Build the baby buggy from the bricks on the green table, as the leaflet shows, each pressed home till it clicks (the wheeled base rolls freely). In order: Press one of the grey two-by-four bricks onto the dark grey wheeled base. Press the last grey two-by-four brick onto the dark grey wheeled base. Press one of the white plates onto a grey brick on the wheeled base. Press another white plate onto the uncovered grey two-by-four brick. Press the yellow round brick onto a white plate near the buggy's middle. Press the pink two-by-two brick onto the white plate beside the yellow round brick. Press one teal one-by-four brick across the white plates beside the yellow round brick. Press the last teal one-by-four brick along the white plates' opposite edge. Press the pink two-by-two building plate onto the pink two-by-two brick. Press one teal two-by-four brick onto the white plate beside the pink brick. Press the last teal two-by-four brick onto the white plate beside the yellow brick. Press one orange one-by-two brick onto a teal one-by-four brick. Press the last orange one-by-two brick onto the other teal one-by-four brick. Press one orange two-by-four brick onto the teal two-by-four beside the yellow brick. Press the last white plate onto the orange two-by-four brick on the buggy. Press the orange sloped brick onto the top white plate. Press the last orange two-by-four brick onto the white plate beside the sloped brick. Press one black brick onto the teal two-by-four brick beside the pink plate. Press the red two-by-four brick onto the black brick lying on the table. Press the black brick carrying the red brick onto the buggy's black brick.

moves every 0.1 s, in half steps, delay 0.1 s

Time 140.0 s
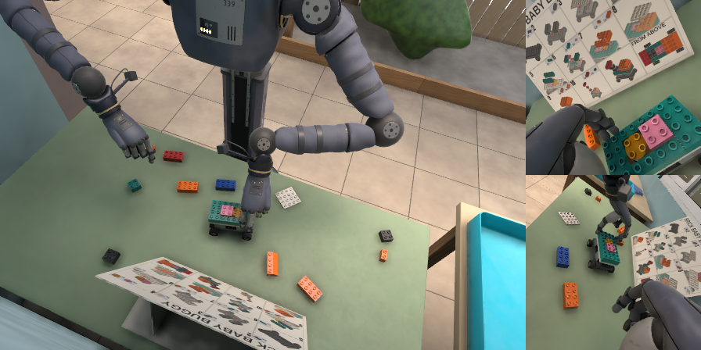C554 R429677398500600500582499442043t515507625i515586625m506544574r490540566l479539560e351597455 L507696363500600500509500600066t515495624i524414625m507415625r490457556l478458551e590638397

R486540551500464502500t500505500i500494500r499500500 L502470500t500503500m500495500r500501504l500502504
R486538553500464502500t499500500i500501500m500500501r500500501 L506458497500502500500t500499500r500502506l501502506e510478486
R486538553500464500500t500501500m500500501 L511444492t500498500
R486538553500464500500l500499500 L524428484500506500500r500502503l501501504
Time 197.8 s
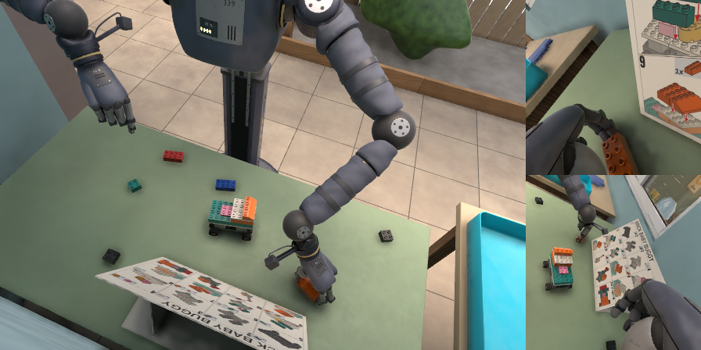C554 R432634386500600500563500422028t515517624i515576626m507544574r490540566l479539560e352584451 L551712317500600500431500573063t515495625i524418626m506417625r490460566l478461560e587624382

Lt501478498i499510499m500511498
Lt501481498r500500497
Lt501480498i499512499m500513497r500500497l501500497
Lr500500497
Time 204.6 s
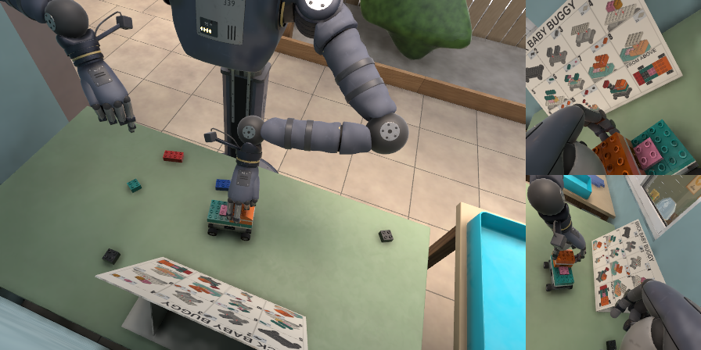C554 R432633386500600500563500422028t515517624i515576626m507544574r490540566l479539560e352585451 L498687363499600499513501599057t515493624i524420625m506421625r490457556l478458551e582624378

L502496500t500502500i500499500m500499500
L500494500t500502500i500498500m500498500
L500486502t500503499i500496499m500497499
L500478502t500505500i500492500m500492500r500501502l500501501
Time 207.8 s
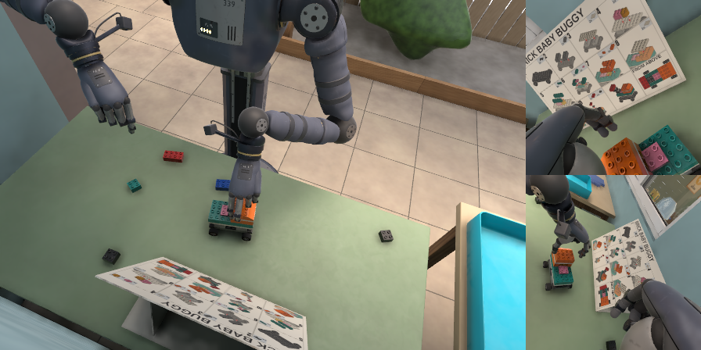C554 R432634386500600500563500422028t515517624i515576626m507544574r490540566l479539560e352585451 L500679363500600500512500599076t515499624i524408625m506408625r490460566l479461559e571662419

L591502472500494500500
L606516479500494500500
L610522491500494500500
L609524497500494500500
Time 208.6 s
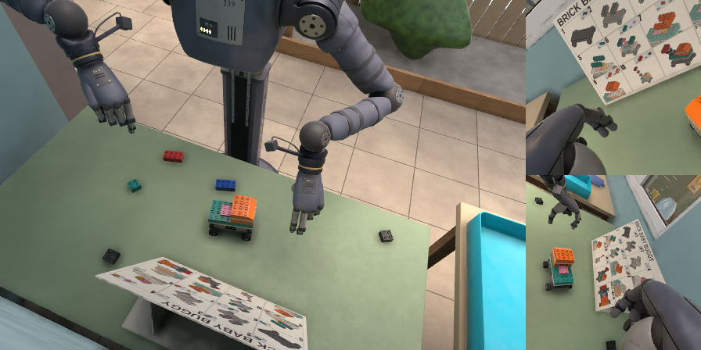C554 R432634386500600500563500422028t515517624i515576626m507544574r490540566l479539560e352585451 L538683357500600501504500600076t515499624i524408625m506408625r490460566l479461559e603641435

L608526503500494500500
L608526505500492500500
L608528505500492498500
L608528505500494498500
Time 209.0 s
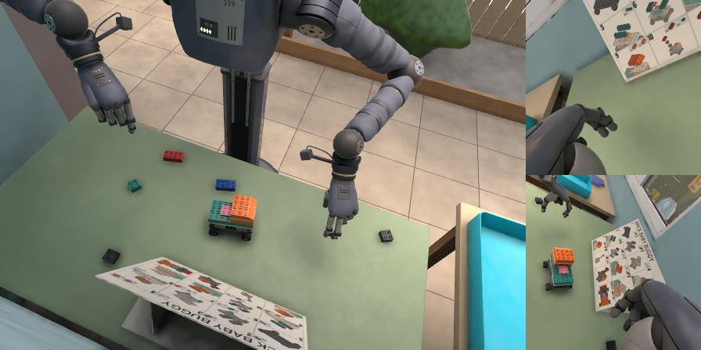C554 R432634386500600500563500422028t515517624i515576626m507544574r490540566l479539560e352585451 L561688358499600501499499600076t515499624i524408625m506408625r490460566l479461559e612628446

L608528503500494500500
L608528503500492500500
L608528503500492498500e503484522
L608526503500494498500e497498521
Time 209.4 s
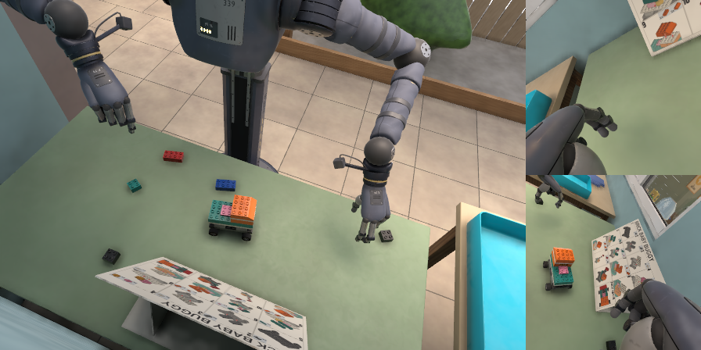C554 R432634386500600500563500422028t515517624i515576626m507544574r490540566l479539560e352585451 L588695359500600501493499600076t515499624i524408625m506408625r490460566l479461559e615620453

L604526504500494500500e491512520
L588522504500494500500e492514511
L563516502
L535510501500498498500
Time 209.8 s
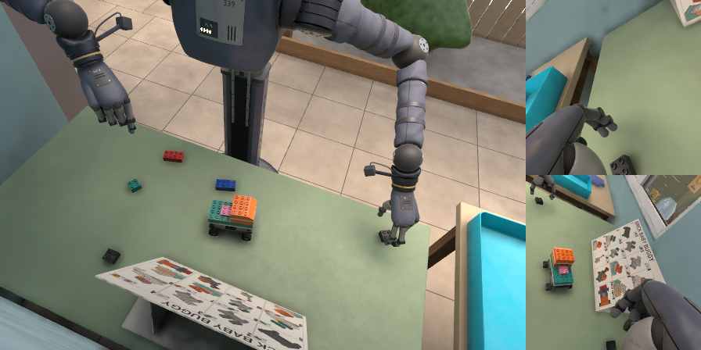C554 R432634386500600500563500422028t515517624i515576626m507544574r490540566l479539560e351585451 L609700359499600500488499599076t515499624i524408625m506408625r490460566l479461559e614621457

hold
hold
hold
hold
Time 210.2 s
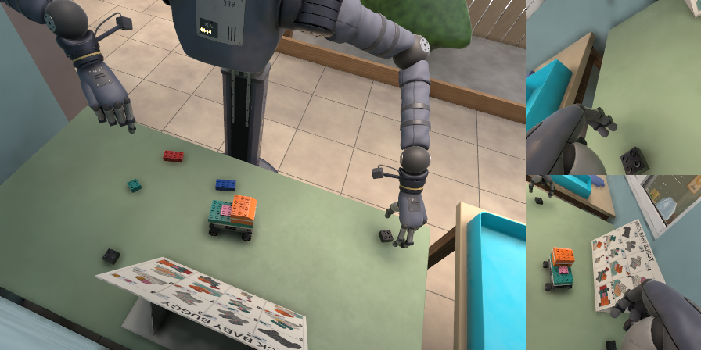C554 R432634386500600500563500422028t515517624i515576626m507544574r490540566l479539560e352585451 L614702359500600500487500599076t515499624i524408625m506408625r490460566l479461559e614620456

L500518500t500494500i500505500m500504500
L500536500498500500500t500493500i500506500m500505500
L500542500t500493500i500506500m500505500
L500538500t500493500i500506500m501505500
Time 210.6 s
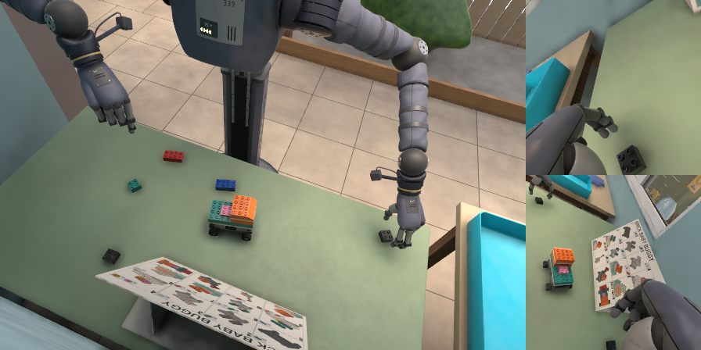C554 R432634386500600500563500422028t515517624i515576626m507544574r490540566l479539560e352585451 L614704359500600500487500599071t515496624i524411625m506410625r490460566l479461559e614622455

L500526500t500494500i500506500m501505500
L500512500t500494500i500506500m500505500
L500504500t500495500i500505500m500505500
Li500505500m500505500
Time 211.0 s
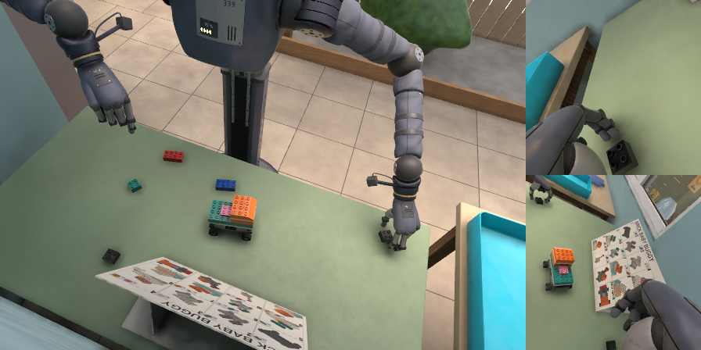C554 R432634386500600500563500422028t515517624i515576626m507544574r490540566l479539560e352585451 L614711359500600500487500599056t515488624i524418625m507416625r490460566l479461559e612625454

Lt500496500i500505500m500505500
Li500505500m500505500
Lt500496500i500505500m500505500
Li500504500m500505500
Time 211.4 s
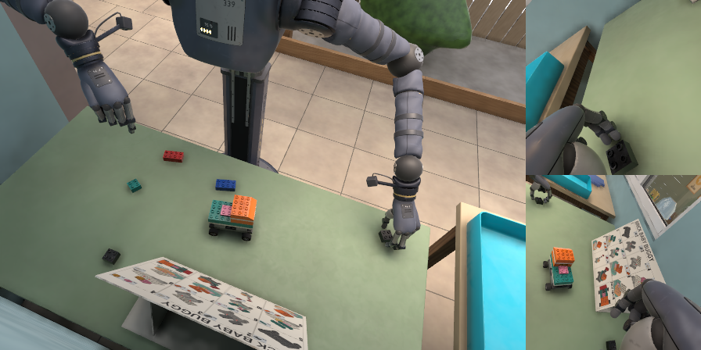C554 R432634386500600500563500422028t515517624i515576626m507544574r490540566l479539560e352585451 L614712359500600499487501599045t515484624i524424625m506422625r490460566l479461559e612625454

Lt500497500i500504500m500505500
Lt500497500i500504500m500505500
Lt500497500i500504500m500505500
Lt500497500i500504500m500505500
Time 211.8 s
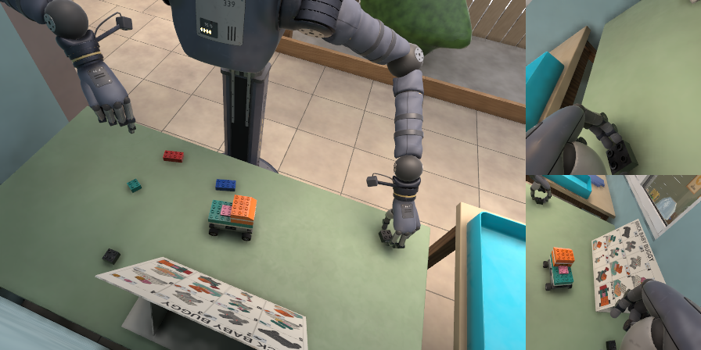C554 R432634386500600500563500422028t515517624i515576626m507544574r490540566l479539560e352585451 L614711359500600499487501599035t515480624i524430625m506429625r490460566l479461559e612625454

Lt500497500i500504500m500505500
Lt500497500i500504500m500505500
Lt500500501i499500500m500501500
Lt501492499i499503499m500503499r500500499
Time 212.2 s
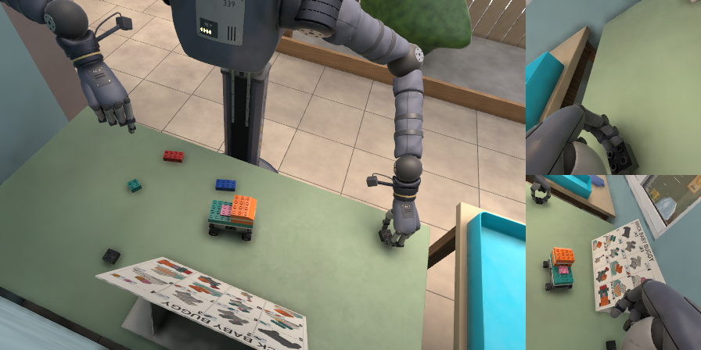C554 R432634386500600500563500422028t515517624i515576626m507544574r490540566l479539560e352585451 L614711359500600499487501599029t515478624i524434625m506434626r490460566l479461559e612625454

Lt501484496i499506498m500505497r500500497l500500498
Lt502479494i499509497m499508496
L500496500r500500497l501500497
L500472500t501481495i499511497m499510497r500500497l501499497
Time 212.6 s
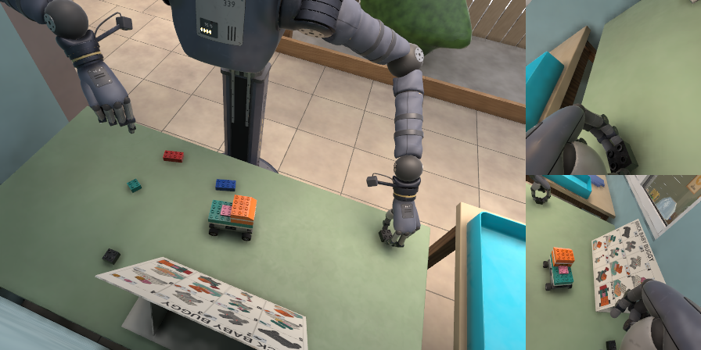C554 R432634386500600500563500422028t515517624i515576626m507544574r490540566l479539560e352585451 L614711359500600499487501599027t515476624i523434625m506434625r490460564l479461558e612625454

L494448501
L464438502500502500500r500500497l500500498
L430440505500504500500r500500497l500500498
L408448504502506500500
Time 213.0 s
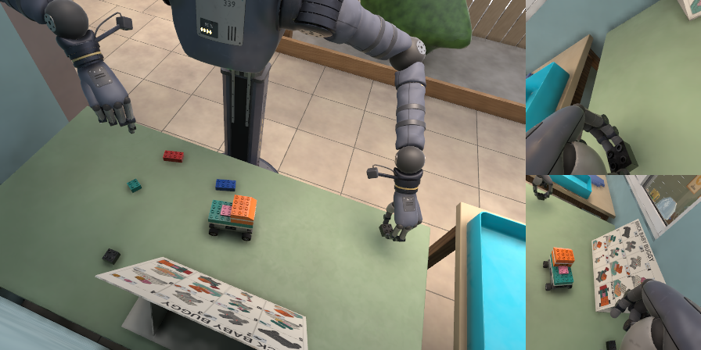C554 R432634386500600500563500422028t515517624i515576626m507544574r490540566l479539560e352585451 L611703359500600499488501599026t515476624i524435625m506434625r491460561l479460555e613622457

L398460506502506500500r499499497l500499498
L395468504500506502500
L393470505500506502500
L393470505500506500500r500499499l500499499e486528486
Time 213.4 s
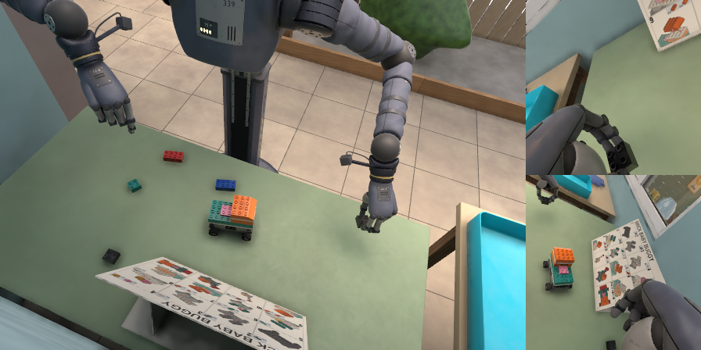C554 R432634386500600500563500422028t515517624i515576626m507544574r490540566l479539560e352585451 L590693361500600500492500600026t515476624i524435625m506434625r490459557l479460552e610627461

L393470505500506500500e486530478
L396472506500506500500e485534470
L396472506500506502500r500498499l500499499
L393470505500506502500
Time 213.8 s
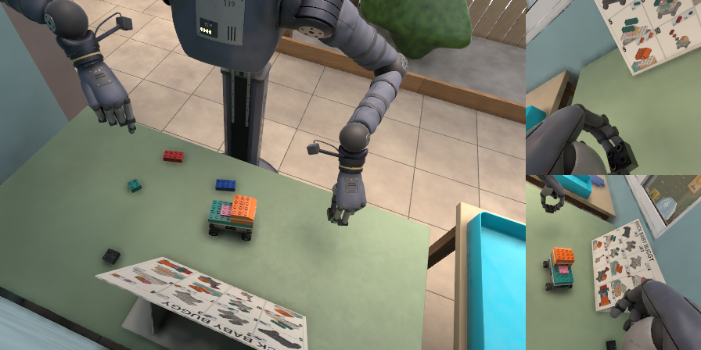C554 R432634386500600500563500422028t515517624i515576626m507544574r490540566l479539560e352585451 L564686362501600500497500600026t515476624i524435625m506434625r490458556l478459551e606634456

L393470505
L393472505500506500500
L393474505502506500500
L393476505502506500500
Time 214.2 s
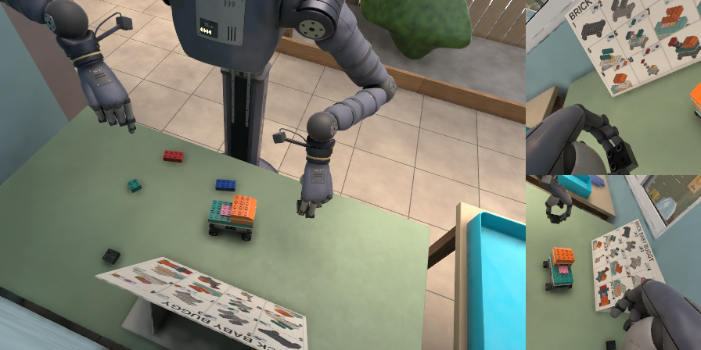C554 R432634386500600500563500422028t515517624i515576626m507544574r490540566l479539560e352585451 L544681363500600499500501600026t515476624i524435625m506434625r490457556l478458551e599645446

L391480505500506502500
L392484507500506502500
L392486507500506500500
L389488505500506500500
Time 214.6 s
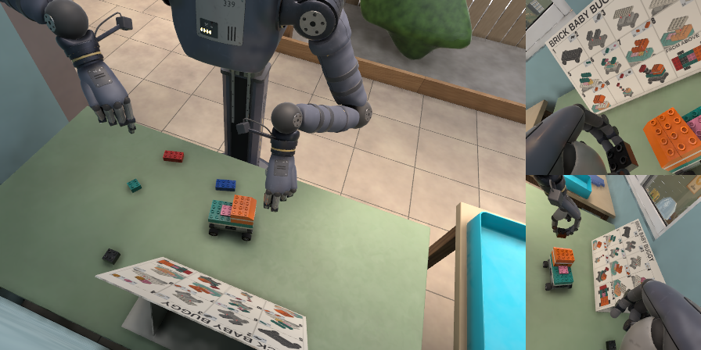C554 R432634386500600500563500422028t515517624i515576626m507544574r490540566l479539560e352585451 L518676364500600500504500600026t515476624i524435625m506434625r490457556l478458551e583658432

L389492505500506502500
L391498505502506502500
L394506507502506500500e412516467
L410530504500506500500
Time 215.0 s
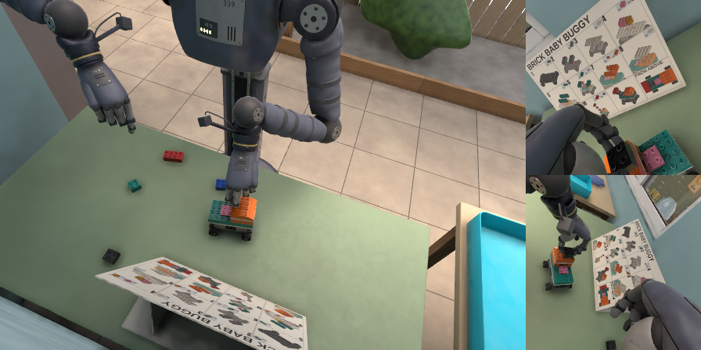C554 R432634386500600500563500422028t515517624i515576626m507544574r490540566l479539560e352585451 L497674365500600500508500600026t515476624i524435625m506434625r490457556l478458551e561666423

L432554503
L464564504
L488560504
L502538502
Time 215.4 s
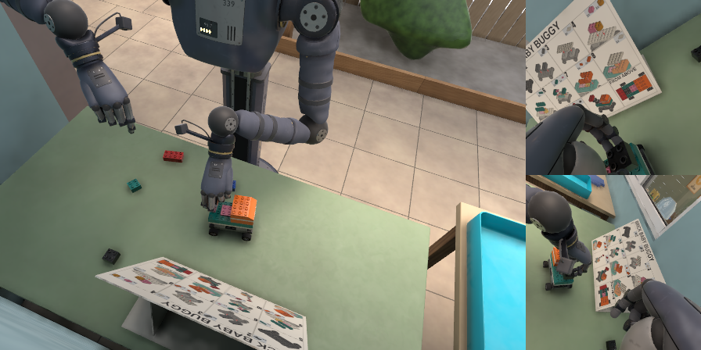C554 R432634386500600500563500422028t515517624i515576626m507544574r490540566l479539560e352585451 L482685366501600500511499599026t515476624i524435625m506434625r490457556l478458551e552668422

hold
hold
hold
L506506497498502500500
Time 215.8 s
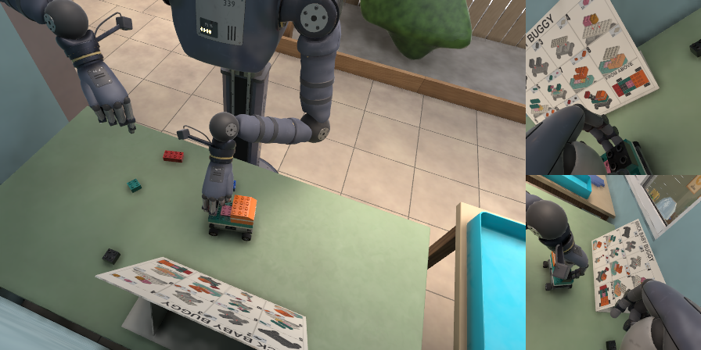C554 R432634386500600500563500422028t515517624i515576626m507544574r490540566l479539560e352585451 L482689366500600500511500599026t515476624i524435625m506434625r490457556l478458551e553668424

L513512494496502501500
L511510494
L506506497
L500508500
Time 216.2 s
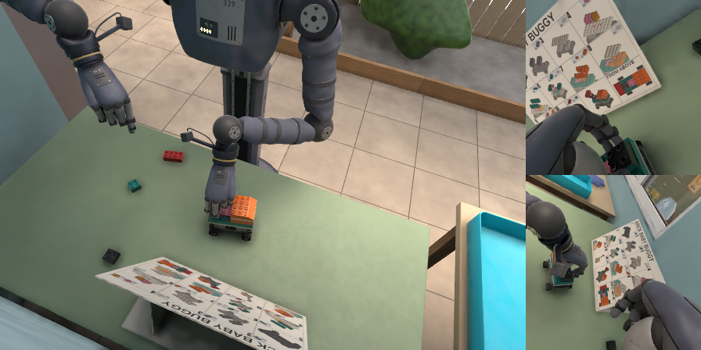C554 R432634386500600500563500422028t515517624i515576626m507544574r490540566l479539560e352585451 L484690365500600499512501599026t515476624i524435625m506434625r490457556l478458551e556668425

L500512500
L500510500
hold
hold
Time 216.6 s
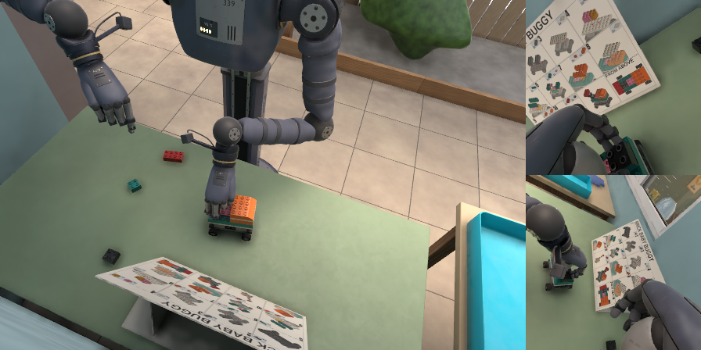C554 R432634386500600500563500422028t515517624i515576626m507544574r490540566l479539560e352585451 L484692365500600498512502599026t515476624i524435625m506435625r490457556l478458551e556667426

L500504500
hold
hold
Lt500480495i499510498
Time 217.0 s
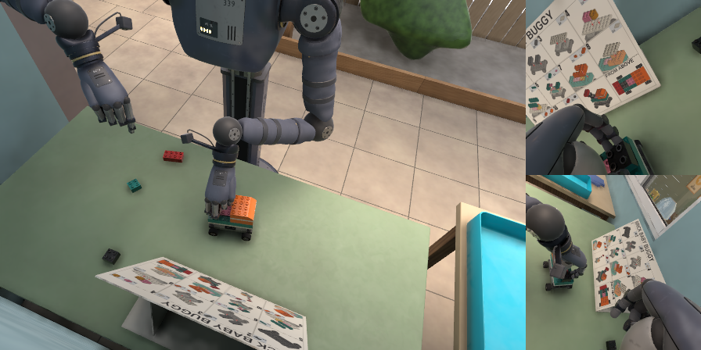C554 R432634386500600500563500422028t515517624i515576626m507544574r490540566l479539560e352585451 L484692365500600498512502599026t515476624i524435625m506435625r490457556l478458551e556668426

hold
L500506500t502469489i498516495m500515494r500500501l500500501
L500510500t503461483i497520492m499519491
L502512500t503460483m499519491
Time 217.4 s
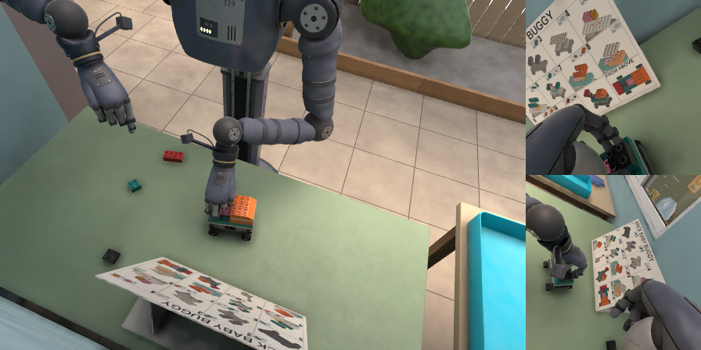C554 R432634386500600500563500422028t515517624i515576626m507544574r490540566l479539560e352585451 L484692365499600498512502599026t515476624i524435625m506435625r490457556l478458551e556668426

L502514500t504459482i497521492m499520491r500500499l501500500
L502518500
L500518500
hold
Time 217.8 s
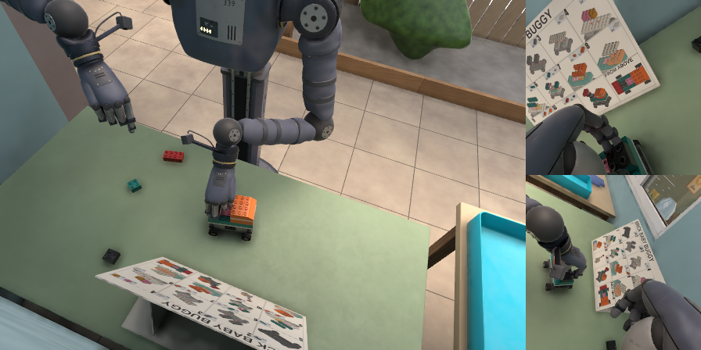C554 R432633386500600500563500422028t515517624i515576626m507544574r490540566l479539560e352585451 L484693365499600498512502599025t514475624i523435625m506435625r490457556l478458551e556668426

L502516500
hold
hold
R504522510500492500500t500496500i500505500 L504506499t502470489i499515495m500514494
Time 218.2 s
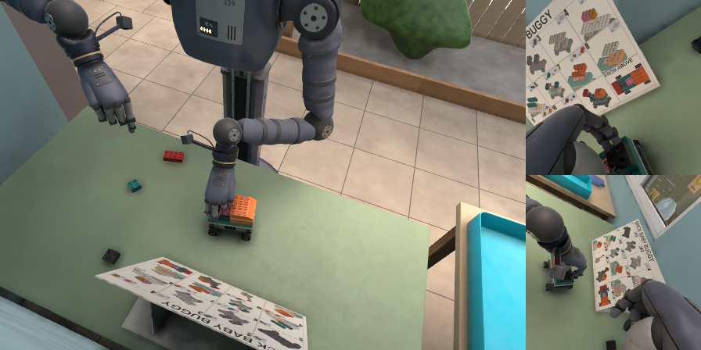C554 R432634386500600500563500422028t515517624i515576626m507544574r490540566l479539560e352585451 L483693365499600498512502599025t514475624i523435625m506435625r490457556l478458551e556668426

R506548525500484500500t500487500i500513500 L504496499t500491498i500504499m500504499
R509570541500476500500t500479500i500521500 L500494500t500501500i500499500m500499500e503498491
R510582551500472500500 L498492500t500502500i499498500m499498500
R511586557500470500500 L500486502t500503500i499497500m500497500
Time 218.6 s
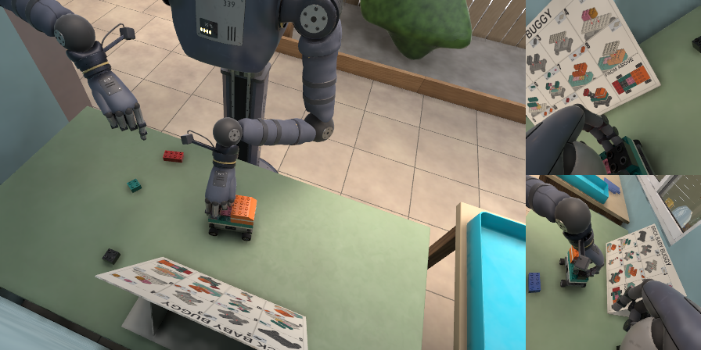C554 R434645392500600500573500432052t515502625i515593626m507544574r490540566l479539560e351588454 L484692365500600499512501599029t514478624i523434625m506434625r490457556l478458551e556668425

R513588557500470500500 L500480502t500503500i500496500m500496500r500500501
R513588555500470500500 L500474500t500507500i501491500m500491500r500501502l500500503
R513588555500468500500 L500466498t500505500m500492500r500502506l500502505
R513588555500468500500e502526500 L502452498t501502500r500501504l501503504
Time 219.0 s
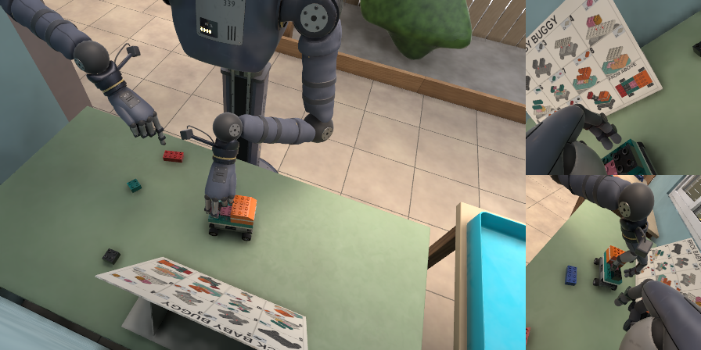C554 R436664404500600500586500450060t515495624i515598626m507544574r490540566l479539560e351596458 L484687365500600499512501599040t514482624i523427625m506427625r490457557l478458553e556667424

R513588555500470500500e505524491 L505440493500502500500r500502506l501502504
R512588553500470500500 L524430470500504500500r500501505l500500502
R513588555500470500500 L542426447502506500500l500500502
R513588555500470500500 L554432431502506500500l500500502
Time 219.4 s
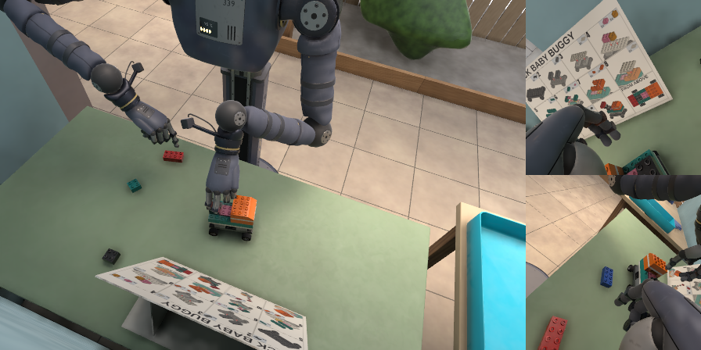C554 R438680415500600500595500468060t515495624i515598626m507544574r490540566l479539560e352602457 L486676363500600498513502599044t515483624i523424625m506424625r490460564l479461557e554666419

R512586553500470500500 L559438426500506500500
R509572543500474500500 L566440429500506500500
R507552533500482500500 L571438438500506500500l500500501
R505528517500490500500 L577436451500506500500
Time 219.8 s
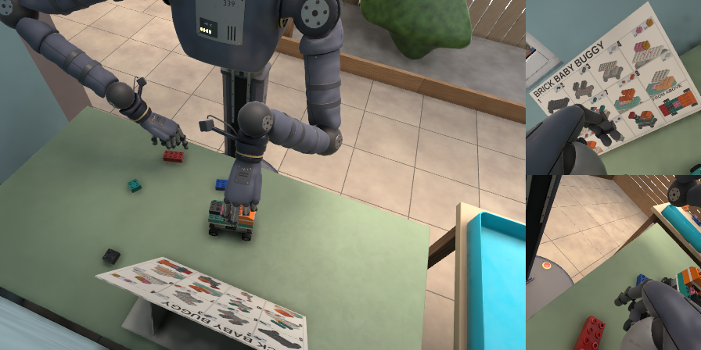C554 R441700426500600499600500491060t515495624i515598626m507544574r490540566l479539560e354609453 L500660346500600499518501598044t515483624i523424625m506424625r490460566l479461559e558661407

L586436466500506500500
R500500500 L591436484500506498500
L595438497500506498500e577458486
L594440505502506500500e606438493
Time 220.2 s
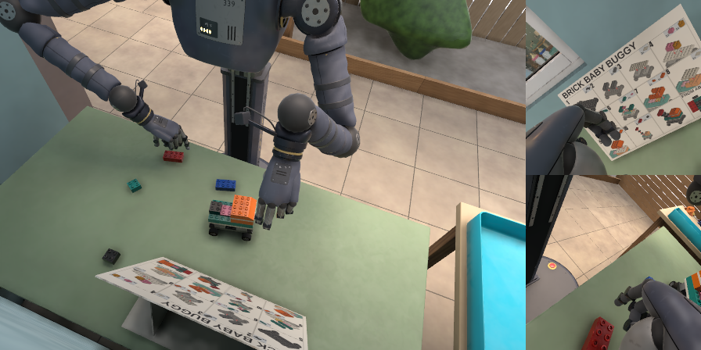C554 R441702428500600500600500494060t515495624i515598626m507544574r490540566l479539560e355611451 L519646340500600499523501597044t515483624i523424625m506424625r490460566l478461560e568655400

L593442510502506500500e620422505
L579450512500506500500e608422515
L556464509e584434519
L527480506e547458513
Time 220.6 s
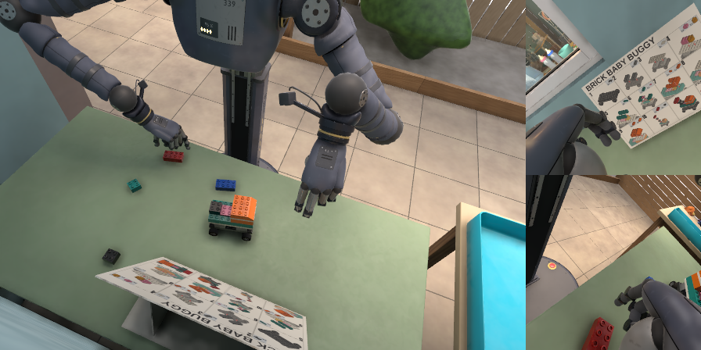C554 R442702428500600500600500494060t515495624i515598626m507544574r490540566l479539560e355611451 L537635342500600499527501596044t515483624i523424625m506424625r490460566l478461560e591640401

L508494501502500500500
hold
hold
hold
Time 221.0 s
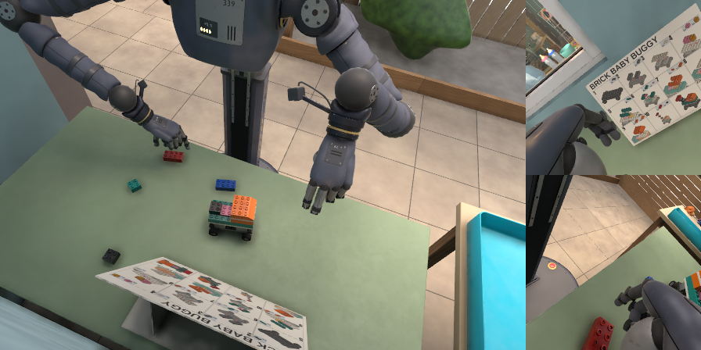C554 R441702428500600500600500493060t515495624i515598626m507544574r490540566l479539560e355611452 L539633342500600500527500596044t515483624i523424625m506424625r490460566l478461560e597634403

hold
L500500502
hold
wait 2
R500518500502500500500t500505500i500496500
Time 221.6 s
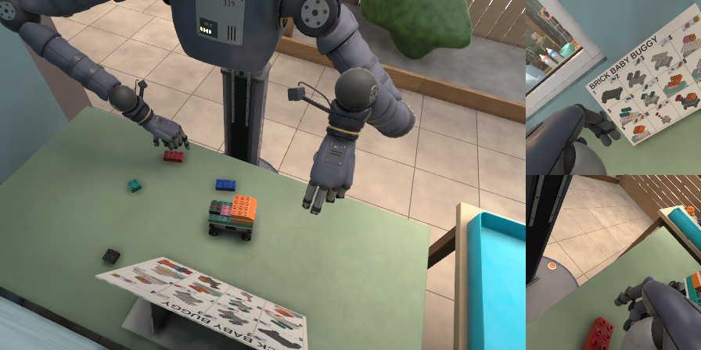C554 R441702428500600500600500493060t515495624i515598626m507544574r490540566l479539560e355611451 L539634342500600500527500596044t515483624i523424625m506424625r490460566l478461560e597635403

R500538498
R500546498i500496500
R500542500t500504500i500497500
R498526500t500504500i500496500
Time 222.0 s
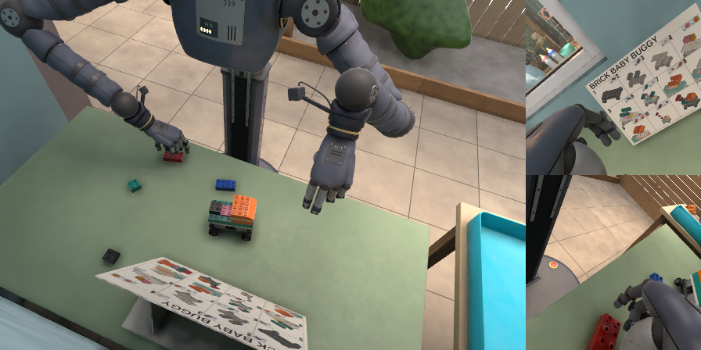C554 R441707427500600501600500493054t515500625i515594626m507544574r490540566l479539560e357614449 L539634342500600500527500596044t515483624i523424625m506424625r490460566l478461560e597635403

R500512500t500504500
R500504500t500504500i500497500
Rt500504500i500497500
Rt500504500i500497500
